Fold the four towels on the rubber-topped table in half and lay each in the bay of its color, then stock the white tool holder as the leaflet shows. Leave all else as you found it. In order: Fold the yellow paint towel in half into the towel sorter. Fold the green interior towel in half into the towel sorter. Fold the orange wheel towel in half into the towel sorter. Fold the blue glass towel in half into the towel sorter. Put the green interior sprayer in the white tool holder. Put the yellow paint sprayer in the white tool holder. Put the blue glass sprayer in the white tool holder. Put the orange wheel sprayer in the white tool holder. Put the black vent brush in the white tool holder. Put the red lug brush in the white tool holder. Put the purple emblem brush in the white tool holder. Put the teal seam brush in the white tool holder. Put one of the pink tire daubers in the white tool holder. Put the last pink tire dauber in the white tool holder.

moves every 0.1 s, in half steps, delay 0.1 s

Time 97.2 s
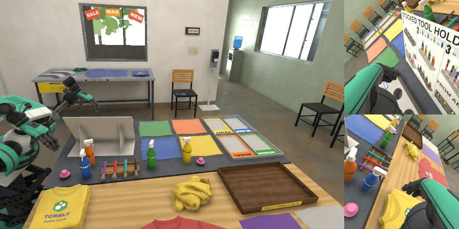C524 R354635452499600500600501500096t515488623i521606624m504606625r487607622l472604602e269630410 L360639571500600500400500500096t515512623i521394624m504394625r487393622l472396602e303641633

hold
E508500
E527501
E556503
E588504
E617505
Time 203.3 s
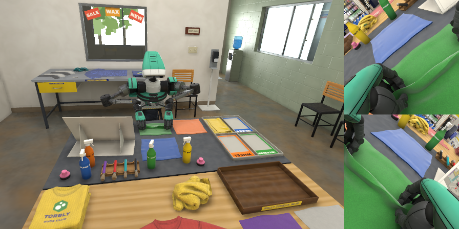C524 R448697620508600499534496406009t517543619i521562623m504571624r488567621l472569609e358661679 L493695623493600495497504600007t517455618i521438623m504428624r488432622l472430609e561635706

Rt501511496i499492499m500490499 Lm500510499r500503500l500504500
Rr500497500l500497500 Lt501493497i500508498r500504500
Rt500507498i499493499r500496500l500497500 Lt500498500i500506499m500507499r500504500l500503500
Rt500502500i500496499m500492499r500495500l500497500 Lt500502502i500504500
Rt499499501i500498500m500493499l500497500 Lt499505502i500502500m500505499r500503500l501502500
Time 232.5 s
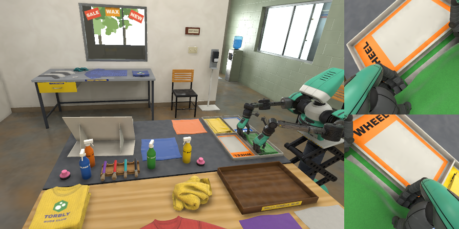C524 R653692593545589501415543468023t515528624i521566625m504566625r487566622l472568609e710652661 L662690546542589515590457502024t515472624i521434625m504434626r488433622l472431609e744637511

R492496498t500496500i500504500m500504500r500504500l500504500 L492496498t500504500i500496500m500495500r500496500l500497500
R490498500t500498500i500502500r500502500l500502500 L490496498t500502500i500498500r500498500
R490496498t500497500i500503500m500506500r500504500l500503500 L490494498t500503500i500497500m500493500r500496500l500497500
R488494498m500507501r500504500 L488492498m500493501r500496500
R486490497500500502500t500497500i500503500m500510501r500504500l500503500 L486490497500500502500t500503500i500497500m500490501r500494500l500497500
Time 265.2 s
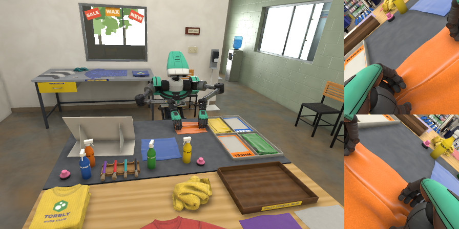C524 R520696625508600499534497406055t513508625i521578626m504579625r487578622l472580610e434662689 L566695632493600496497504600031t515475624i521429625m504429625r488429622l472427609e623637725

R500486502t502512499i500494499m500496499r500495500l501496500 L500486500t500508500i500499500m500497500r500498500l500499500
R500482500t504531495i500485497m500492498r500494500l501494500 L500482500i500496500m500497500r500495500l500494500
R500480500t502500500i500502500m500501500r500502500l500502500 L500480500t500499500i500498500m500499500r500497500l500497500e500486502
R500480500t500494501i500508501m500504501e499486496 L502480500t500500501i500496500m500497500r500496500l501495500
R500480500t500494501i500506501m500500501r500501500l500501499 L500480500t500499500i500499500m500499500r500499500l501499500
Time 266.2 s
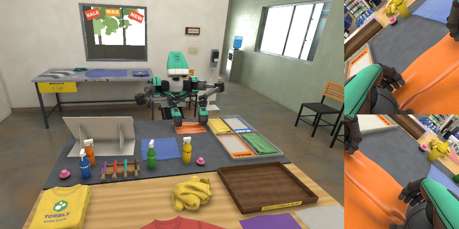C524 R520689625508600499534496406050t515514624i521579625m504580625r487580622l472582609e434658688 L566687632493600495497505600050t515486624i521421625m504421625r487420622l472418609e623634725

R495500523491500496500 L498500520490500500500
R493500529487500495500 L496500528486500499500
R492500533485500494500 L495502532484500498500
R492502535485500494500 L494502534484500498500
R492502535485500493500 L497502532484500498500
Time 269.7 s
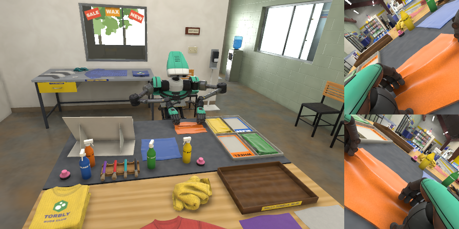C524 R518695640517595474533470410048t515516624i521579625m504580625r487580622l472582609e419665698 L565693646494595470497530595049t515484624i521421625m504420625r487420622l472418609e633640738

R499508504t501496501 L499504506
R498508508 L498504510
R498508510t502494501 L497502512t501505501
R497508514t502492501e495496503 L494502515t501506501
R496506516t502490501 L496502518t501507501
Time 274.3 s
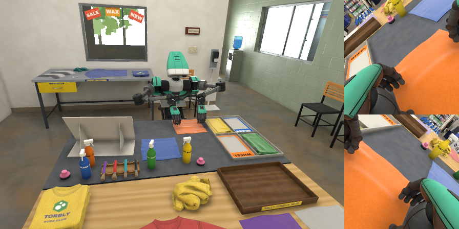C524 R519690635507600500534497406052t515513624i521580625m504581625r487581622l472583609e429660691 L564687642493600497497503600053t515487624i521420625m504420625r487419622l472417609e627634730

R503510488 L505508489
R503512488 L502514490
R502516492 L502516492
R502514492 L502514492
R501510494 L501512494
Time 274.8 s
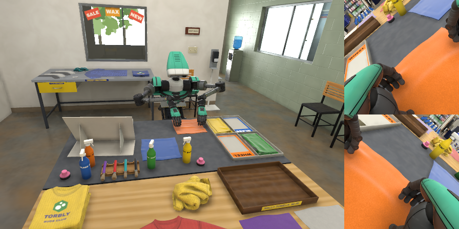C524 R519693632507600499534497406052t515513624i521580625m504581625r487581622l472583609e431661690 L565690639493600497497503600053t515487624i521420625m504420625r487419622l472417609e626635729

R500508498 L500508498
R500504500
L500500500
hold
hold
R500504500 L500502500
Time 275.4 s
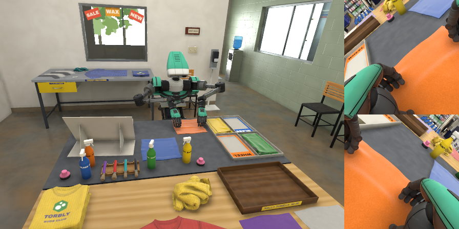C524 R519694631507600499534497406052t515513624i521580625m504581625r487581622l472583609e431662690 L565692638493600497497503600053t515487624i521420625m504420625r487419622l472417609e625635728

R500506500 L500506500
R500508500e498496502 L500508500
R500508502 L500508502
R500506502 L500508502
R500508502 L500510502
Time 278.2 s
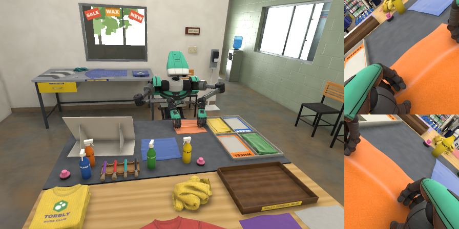C524 R519697632507600500534497406040t515519624i521573625m504574625r487572622l473575609e431662690 L565695638493600495497504600028t516471623i521430625m504426625r487430622l472427610e625637728

Rm500502500 Lt499515501i500495500r500497500
Rm500502501 Lt499516502m500498501r500498500
Rm500502501 Lt499516502m500497501
Rt500504500i500498500m500500501r500495500l500496500 Lt499513501i501500500m499499501r500501500l500501500
Rt501512498i500494499m500498499r500494500l500495500 Lt499512501
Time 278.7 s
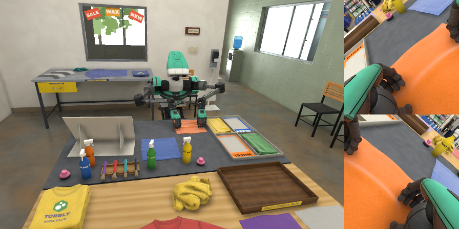C524 R519697631507600500534497406042t515518624i521575625m504575625r487576622l473578609e431662690 L565695638493600496497504600039t515478624i521423625m504425625r487424622l472422610e625637728

Rt501520496i500490498m500495499 Lt499506501r500502500
R500512498t501521496l500497500 Lt500496500i499503500m500501500r500505500l500504500
Rt501517497r500498500l500497500 Lt501489498i499506499m500502499
Rt500505500i500499501m500496500r500496500l500496500 Lt501486497i499507499m500504499l500504500
Rt499497501r500496500l500496500 Lt501489498r500502500
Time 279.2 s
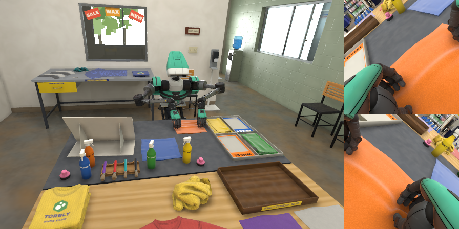C524 R519697631507600499534497406019t516535621i521566623m504572624r487570622l473572609e431662690 L565695638493600496497504600038t515478624i521426625m504425625r487428622l472426610e625637728

Rt499495502i500501501r500496500l500496500 Lt500495499i500501500m500504500r500502500l501502500
Rt499495502r500496500 Lt500501501r500502500l501502500
Rt499494502l500498500 Lt500502501r500502500l500502500
Ri500503501r500499500l500500501 Lt500503501i500499500
Rt499491502i500505501m500500501r500503500l500504500 Lt499505501i500498501m500502500r500499500l500499500
Rt499488502i500507501m500502501r500507500l500507500 Lt499508502m500501501r500496500l500496500
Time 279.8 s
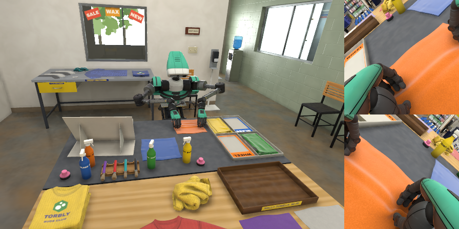C524 R520697631507600499534496406019t516534622i521566625m504570624r487565622l472567610e431662690 L565695638493600496497504600027t516470623i521430624m504427625r487431622l472430610e625637728

Rt499487502i500507501m500503501r500508500l500508500 Lt499509502i500498501r500495500l500495500
Rt499486502i500506501l500505500 Lt499510501
Rt499486502i500505501m500503501 Lt499510501i501498500
Rt498485502i500504500m500504501 Lt499511501
Rt498484502 Lt499511501
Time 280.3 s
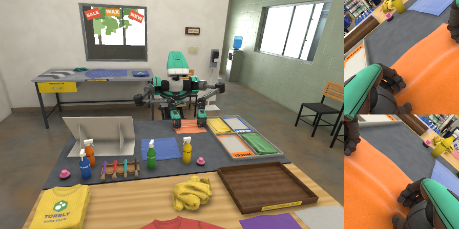C524 R520697631508600499534496406028t516529623i521573626m504571625r487573622l472575609e431662690 L565695638493600496497504600032t515475624i521428625m504427625r487427622l472425610e625637728

Rt498483502m500505501
Rt498482501 Lt499511501
Rt498483501i500499500m500502501r500499500l500499500 Lt500501501i499501500m500501500r500504500l500504500
Rt499491501i501500500r500497500l500498500 Lt501492499i499505499m500503499r500506500l500506500
Rt500506500i500496500m500498500r500495500l500495500 Lt501484496i499509498m500505498
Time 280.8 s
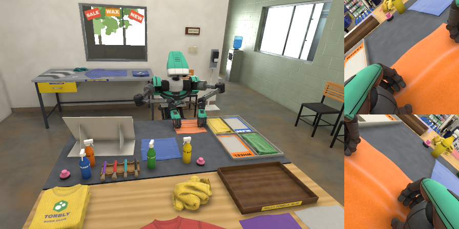C524 R520697631508600499534496406035t515523623i521574625m504573625r487573622l472575609e431662690 L565695638493600496497504600034t515477624i521428625m504427625r487429622l472427610e625637728

Rt501518496i500490498m500495498l500496500 Lt502481495i500509498m500507498
Rt502525493i499486497m500493498 Lt501487497m500506499r500502500l500502500
Rt502520494i499491498r500498500l500498500 Lt500499500i500501500m500505500r500503500l500502500
Rt500505499i500498500m500495500r500497500l500497500 Lt499506503i500499501r500503500l500503500
Rt499495503i500501501r500497500l500496500 Lt499507503r500503500
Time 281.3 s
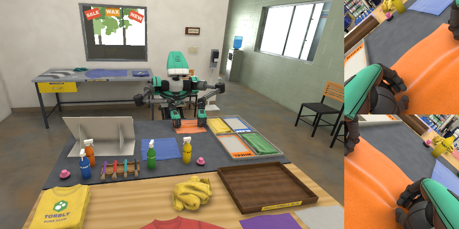C524 R520697631507600499534496406008t517543619i521564623m504569624r487567622l472570609e431662690 L565695638493600496497504600014t516462621i521436624m504430624r487434622l472432610e625637728

Rt499494503r500498500l500498500 Lt499506502i500498501r500502500
Rt499490503i500503501m500499500r500501500l500501500 Lt499507502i500497501m500502501r500498500l500498500
Rt499486503i500505501m500501501r500504500l500504500 Lt499510502i500496501m500501501r500495500l500495500
Rt499486503i500506501r500504500l500505500 Lt499511502i500495501r500494500l500494500
Rt499486502m500501501r500504500 Lt500511501
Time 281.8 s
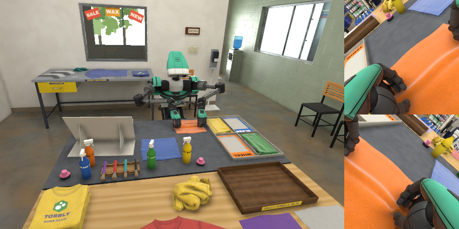C524 R520697631507600498534496406018t516534622i521566625m504569625r487568622l472570609e431662691 L565695638493600495497504600022t515468623i521433625m504429625r487432622l472430610e625637728

Rt499486502i500504501m500501501r500502500 Lt500510501i500497500
Ri501502501m500500501r500499500l500499500 Li500499500m500503500r500501500l500501500
Rt499487502 Lt500505501m500501500r500503500l500502500
Ri500500501 Lt500495499i500504499m500502499r500506500l501506500
Rt498487502 Lt501486497i500509498m500504499
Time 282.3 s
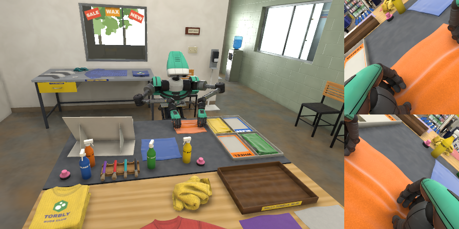C524 R520697631508600499534496406025t516529623i521570626m504568625r487569622l472571609e431662690 L565695638493600496497504600027t515473623i521431625m504430625r487432622l472429610e625637728

Rm499500501 Lt502478494i500512497m500507498
Rt498487502i500500499
Rt499495501i500496499r500497500l500497500 Lt501487495i500507498m500509498r500502500l500502500
Rt500505499i500492498m500498499r500492500l500492500 Lt500496499i500505499m500507499r500502500l500503500
Rt501513497i500489498m500496499 Lt500502501i500503500m500505500r500502500
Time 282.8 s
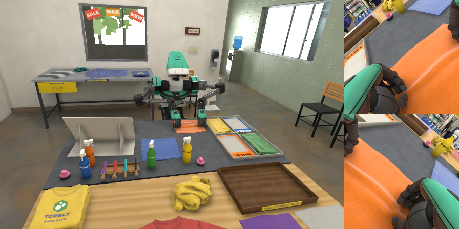C524 R520697631508600499534496406025t515527624i521567625m504568626r487567622l472569609e431662690 L565695638493600496497504600004t516456619i521439623m504433624r488436622l473434610e625637728

Rt502518495i500489497m501494498 Lt499504502i500502500r500503500l500503500
Rt503525491i499487496m501491497 Lt499505502i500501500m500502500l500501500
Rt502516494r500498500l501498500 Lt499508503i500498501r500500499l500498500
Rt500507498i499492498m500494499r500498500l501497500 Lt499511503i500496502m500500501r500497499l500496500
Rt500502500i500494499m500496500r500497500 Lt499511502i500495501r500496500l500496500
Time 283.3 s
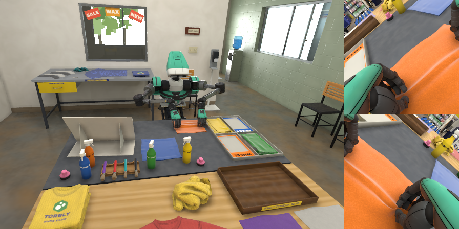C524 R520697631508600498534496406005t516541620i521560624m505563624r487561622l472562609e431662690 L565695638493600496497504600010t516462622i521439624m504435624r487437621l473436610e625637728

Rt500499501i500495499m500498501r500496500l500497500 Lt499511502i500496501
Rt500497502r500496499l500497500 Lt500510502i500496501
Rt499496502i500496500r500496499 Lt500510502
Rt499495502i500497500 Lt500510502i500497501
Rl500499500 Lt500506502i500500501r500502500l500502500
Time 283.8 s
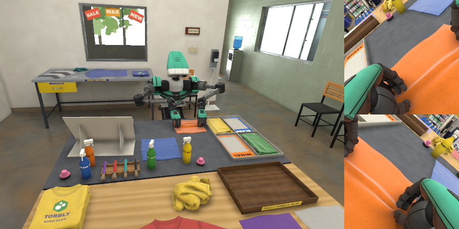C524 R520697631508600498534496406007t516538622i521559625m505561624r487557622l473558609e431662690 L565695638493600496497504600019t515468623i521435625m504434625r487434622l473433610e625637728

Rt500496501i500499500r500501500l500501500 Lt500500501i500502499r500505500l500505500
R498510502t499494501i500501500m499501501r500505500l500505500 Lt501489497i500508498m500503499r500506500
Rt499493502i500503500m499502501r500507500l500507500 Lt502480493i499513496m500506498l500504500
Rt499496502i500501500m500499501r500504500l500504500 L500510502t502478492i499512496m500507498
Ri500501500 Lt503476488i499514494m500510497r500502500
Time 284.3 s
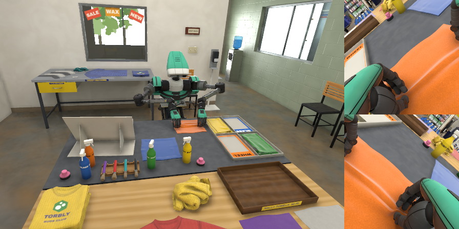C524 R520697631508600498534496406010t515536623i521560625m504562625r487561621l473563609e431662690 L565695638493600496497504600004t516458621i521441624m504436624r487440622l473438610e625637728

R498508502t499498501i500500501r500499500l500498500 Lt503477488i499515494m500509497r500502500l500501500
Rt500501500i500499500m500499500r500495500l500495500 L502506502t504473484i499519492m500510497l500502500
R498508502t501513495i500492497m500496498r500494500l500495500 L502504502r500503500
Rt502522491i500487495m500493497l500496500 Lt505475486i501519493r500503500l500502500
Rt502519492i499489496 L502506502t505477488i502518494m501508497r500503500l500502500
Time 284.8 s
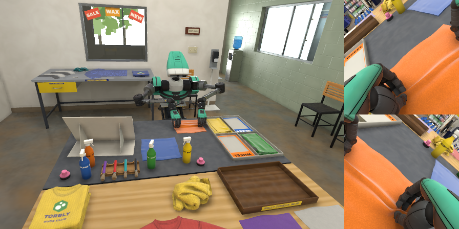C524 R520697631508600499534496406005t516540623i521559625m504561625r487556621l472558609e431662690 L565695638493600496497504600000t514455620i518441624m504440624r487442622l472441610e625637728

Rt503524488i499485494m500492497 Lt505472483i501521491m501510496
Rt505533481i499479491m500489496 Lt504472484i499521491r500503500l500502500
R498504502t505534479m500489495 L499504504t503469482i496522491m500511496
Rt504533480i496479490m500489495r500499500l500499500 Lt501468481i491520491
Rt504533480i491482492m501488495r500498500 Li491520491m501510496r500501500l500502500
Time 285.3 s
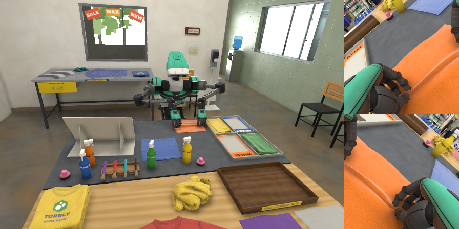C524 R519697631507600499534497406000t516544621i529555624m504559624r487555621l472557609e431662691 L565695638493600496497504600000t519456621i527443625m504443624r487446622l472443610e625637728

Rl500498500 L500504500t503468480i493522490
Rt506532480i493481491
R498504498m500487495 L502504500i498525489
Ri497478490 Lm500510496
R497502495 L504502501
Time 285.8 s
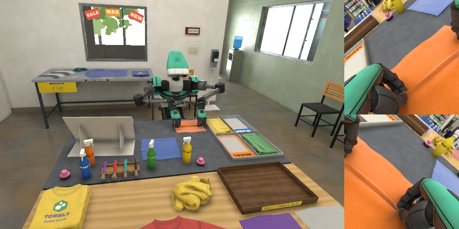C524 R520697632508600499534497406000t509546620i517558625m503560625r487554621l472555609e431662691 L565695638492600496497504600000t516454621i520441626m504443624r488447621l472445610e625637728

R497500497t511532481r500499500 L502500500t505468480m501510496r500501500l500501500
R497498497i499477489m501486494l500499500 L502496500i499526488
R497492497r500499500 L502492500
R498488498t510533480 L502490500m501511496
R500488500i497478490r500499500l500499500 L500486500t504467480m501511495
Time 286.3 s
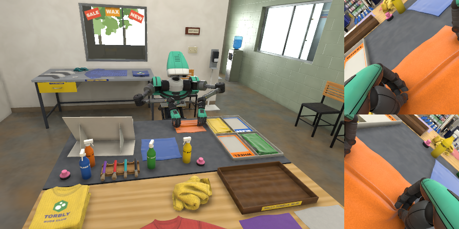C524 R519696631507600499534497406000t510546621i522556625m503560626r487553621l472554609e431662690 L565694638493600497497503600000t517454621i522442626m504444624r488448621l472446610e625637728

R500488502 L500486500r500501500l500501500
R500486502 L500488500i497526488
R498488500m501485493r501499500 L502490500t504467479m500511495
R500492500 L502490500
R500494500 L500492500
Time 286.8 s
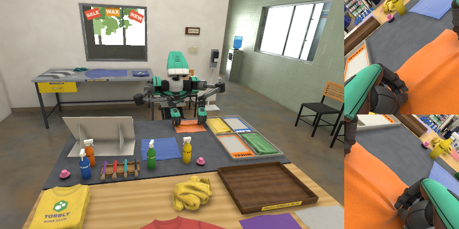C524 R519692631507600499534497406000t510546621i522555625m503560626r487552622l472553609e431661690 L565691638493600496497503600000t517454622i522441626m504444625r488449621l472447610e625636728

Rr500499500
R498498500
hold
Lm501511495
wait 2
Li498527488
L502500500
Li498527487m502511495l500501500
Lt505466479r500501500
hold
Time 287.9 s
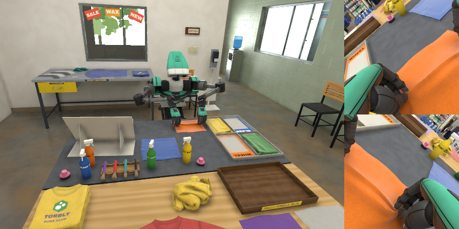C524 R519692631507600499534497406000t510546621i522554625m502560626r488551622l472553609e431660690 L565690638493600497497503600000t517454622i522442626m503444625r488449621l472447610e626635728

hold
Rt510531481i497480490m502485494 Lt504468480i498526488
Rt508519491i498488494m502490496r500502500l500502500 Lt502481490i498518493m500507497r500497500l500497500
R500500500t506498501i498500499m502497499r500507500l500506500 L500502502t499501499i499505497m500499499r500492500l500493500
R500502500500500498500t505489503i499504500m501499499r500507500 Lt499510502i500501499m500498500r500492500
Rt506483504i499508501m501503499r500509500l500506500 L500502500t498516503i500496499m501492501r500491500l500494499
Rt505487503i499504501m500500499r500503500 L500502500t498513503i500499500m500496501r500496500l500495500
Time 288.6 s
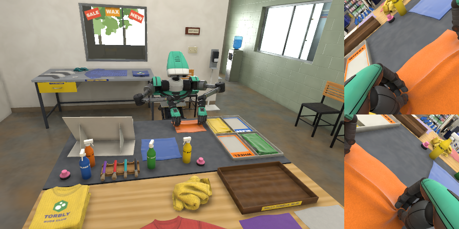C524 R519692631508600499534497406001t511542622i521557625m504560626r488557622l472558609e431661690 L565690638493600497497503600001t516458622i521441626m504443625r488444621l472442610e626635728

R500500502t501490501i500507500m500505500r500506500l500508500 Lt499510501i500493500m500493500r500493500l500492500
R500502502t500499500i500502500m500502500r500502500l500504500 Lt500501500i500498500m500499500r500497500l500496500
Rt499496499i500506499m500507500r500507500l500508500 L500500502t501504500i500494500m500494500r500493500l500492500
Ri500505500r500506500 Lt501504500i500495500
Ri500504500 Lr500496500
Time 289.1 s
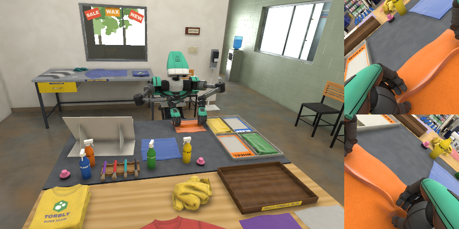C524 R519693631508600499534497406021t516529625i521565625m504565625r488565622l472567609e431661690 L565691638493600497497503600021t515471625i521436625m504435626r488435621l472433609e626636728

Rt500498500
hold
Rt500497500i500503500m500503500r500503500l500503500 Lt500501500i500499500m500499500r500499500l500499500
R500498500t500496500m500504500l500504500 L499498504t500503500i500497500m500496500r500496500l501496500
Rt500497500m500503500 L499498506t500501500i500499500m500499500r500499500l501499500
R502498500t500495500i500504500m500504500r500504500l500505500 L499498506t500506500i500495500m500495500r500495500l500495500
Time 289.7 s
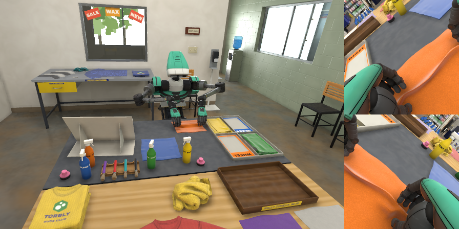C524 R519693631508600499534497406033t515523624i521571625m504571625r488572622l472573609e431661690 L565691638493600497497503600031t515476625i521430625m504430626r488430621l472428609e626636728

Rt500497500i500503500r500503500l500503500 L499500506t500502500i500499500m500499500r500499500l500499500e498492500
R500498500t500494500i500506500m500506500r500506500l501506500 L499500506t500506500i500494500m500494500r500494500l500494500
Rt500498500i500503500m500502500r500502500l501502500 L496498507t500501500i500499500m500499500r500499500l500499500
Rt500493500i500507500m500506500r500507500l500506500 L498498508t500506500i500494500m500494500r500494500l500494500
Rt500497500i500502500m500502500r500502500l500502500 L499498506t500501500i500499500m500499500r500499500l500499500
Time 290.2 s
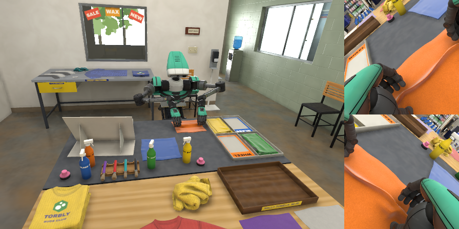C524 R519692631508600499534497406045t515517624i521577625m504577625r487577622l473580610e431661690 L565691640493600497497503600042t515481625i521425626m504425626r487424621l473422610e626635729

Rt500493500i500506500m500507500r500507500l500506500 Lt500506500i500494500m500494500r500494500l500494500
Rt500495500i500505500l500503500 Lt500508500i500492500m500492500r500492500l500492500
Rl500504500 L500500502
Rm500502500
Ll500499499
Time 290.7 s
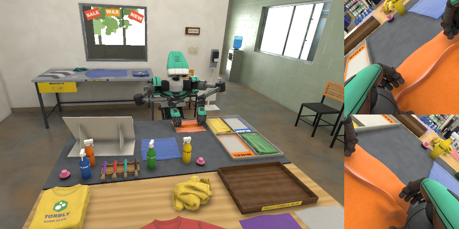C524 R519692631508600499534497406060t515509624i521585625m504585625r487585622l472587610e431661690 L565691641493600497497503600059t515490625i521416626m504415626r487415621l472412610e626635730

Ll500501500
R500500500
R500502500 L500502500l500500499
R500504502 L500504500l500500499
R500504502 L500504502l500500499
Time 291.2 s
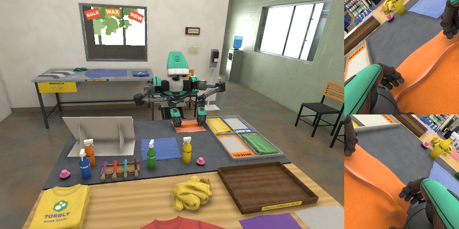C524 R519693631508600499534497406061t515509624i521585625m504585625r487585622l472588610e431661690 L565691641493600497497503600062t515492625i521415626m504414626r487414621l473416611e626635730

R500502500 L500502502l499495498
hold
hold
R500504500 L500502500
R500506500 L500506500
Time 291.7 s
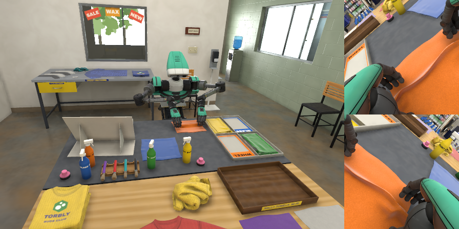C524 R519693631508600499534497406061t515509624i521585625m504585625r487585622l472588610e431661690 L565692641493600497497503600062t515492625i521415626m504414626r487414621l474417611e627635730

R500508502 L500508500l500500499
R500508502 L500508500l499496499
R500508500 L500508500
R500508500 L498508500
R500508500 L498508502l500499499
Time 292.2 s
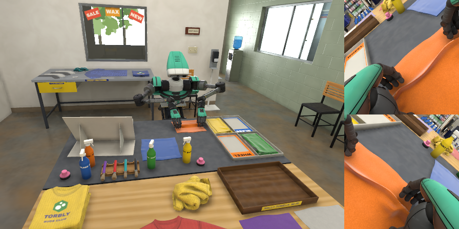C524 R519695631508600499534497406061t515509624i521585625m504585625r487585622l472588610e431662690 L565694641493600497497503600062t515492625i521415626m504414626r487414621l473415610e627636729

R500508500 L500508502l500499499
R500508500 L500510500l500499499
R500510500t501499500 L500512500l499495499
R500510500 L500512500500502498500
Lm500501500
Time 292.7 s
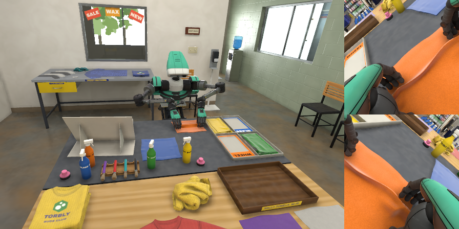C524 R519697631508600499534497406061t515509624i521585625m504586625r487585622l472588610e431663691 L565695641493600496497503600062t515491625i521415626m504414626r487414621l474416611e626637729

Rt501499501 L500512500500500500500t501501500
Lt501500500
Rt501498501 Lt501500500m501501500
Rt501500500i500499500m500498500r500499500 Lt501498500i500502500m501502500r500502500
Rt501507500i500496500r500494500l500494500 Lt501491500i500505500m500503500r500506500l500506500
Rt501516499i500492500m500496500 Lt501480498i499510499m500506499
Rt502523497i500489499m500494499l500495499 Lt502472496i499513499m500509499r500504500l500505499
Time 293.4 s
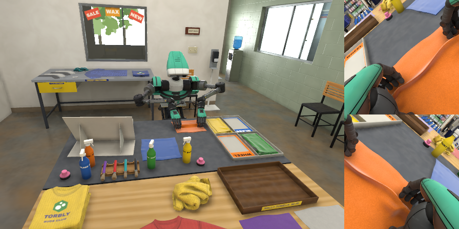C524 R519697631508600500534497406059t515510624i521583625m504585625r487583622l473586610e431663690 L565695641493600496497503600061t515491624i521417626m504414625r487417621l473414610e626637729

Ri500491499m500494499r500497500l500497499 Li500510499m500509499r500504500l500503499
Rt501514498m500494500r500494500l500495500 Lt502483497i500507499m500509499r500507500l500506500
Rt500506499i500497500m500494500r500493500l500493500 Lt500496500m500509500r500509500l500508500
Rt500503500i500499500r500494500l500494500 Lt499503501i500502500r500508500l500508500
Rt500502500r500495500l500496500 L502508502t499505502r500506500
